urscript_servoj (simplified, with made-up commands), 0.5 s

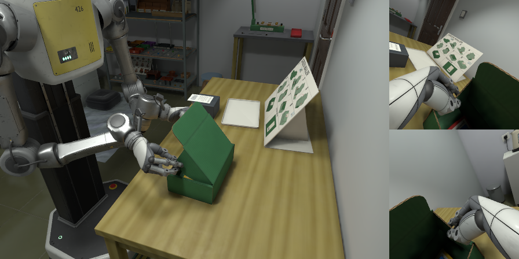R joints -3 8 -41 106 -59 -62 143, 556 -99 879, 82 38 -42, 42 -91 0, 0, tips 17 39 135, 26 56 136, 6 54 133, -11 47 60. L joints -1 13 -46 107 -59 -74 150, 544 124 879, 86 -28 -42, -31 -95 0, 1, tips 17 -41 134, 26 -60 136, 7 -57 134, -11 -47 60. Torso joints 768. Base. Camera 875 -633 1403, -37 76 -54, 90 44 0
right: servoj([-0.0541, 0.1365, -0.7241, 1.8558, -1.0242, -1.0889, 2.4931])
right: rq_move(255)
right: set_thumb([0.017, 0.039, 0.135])
right: set_index([0.026, 0.056, 0.136])
right: set_middle([0.006, 0.054, 0.133])
right: set_ring([-0.011, 0.047, 0.060])
left: servoj([-0.0096, 0.2241, -0.8108, 1.8759, -1.0232, -1.2864, 2.6200])
left: rq_move(252)
left: set_thumb([0.017, -0.041, 0.134])
left: set_index([0.026, -0.060, 0.136])
left: set_middle([0.007, -0.057, 0.134])
left: set_ring([-0.011, -0.047, 0.060])
set_torso([0.768])
set_base([0.000, 0.000, 0.0000])

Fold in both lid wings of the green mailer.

right: servoj([-0.0716, 0.1511, -0.7337, 1.8152, -1.0664, -1.0524, 2.5648])
right: set_thumb([0.018, 0.053, 0.130])
right: set_index([0.024, 0.049, 0.134])
right: set_middle([0.006, 0.051, 0.132])
right: set_ring([-0.011, 0.046, 0.060])
left: servoj([-0.0270, 0.2366, -0.8230, 1.8383, -1.0504, -1.2507, 2.6814])
left: rq_move(255)
left: set_thumb([0.015, -0.053, 0.130])
left: set_index([0.024, -0.050, 0.132])
left: set_middle([0.007, -0.056, 0.134])
set_base([0.000, 0.000, 0.0002])
